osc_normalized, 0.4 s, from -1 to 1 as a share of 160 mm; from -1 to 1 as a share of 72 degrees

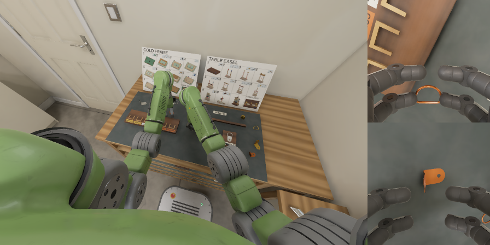R 493 20 877, 0 -29 -96, -1 -96 29, 35, tips 18 -26 130, 18 26 131, -18 26 131, -18 -26 131. L 555 234 882, 0 0 -100, 91 41 0, 11, tips 18 17 129, 18 -10 128, -18 -21 131, -18 21 131. Base. Camera 103 20 1502, 54 14 -83, 25 -97 0

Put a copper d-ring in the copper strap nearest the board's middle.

[0.022, -0.260, 0.034, 0.063, -0.092, -0.354, 0.55, 0.000, 0.038, 0.002, 0.000, -0.032, 0.001, 0.000, -0.021, 0.002, 0.000, 0.032, 0.001, -0.112, -0.482, -0.018, 0.001, 0.001, -0.133, 0.83, 0.000, 0.000, 0.000, 0.000, 0.000, 0.000, 0.000, 0.000, 0.000, 0.000, 0.000, 0.000, 0.000, 0.000, 0.000]
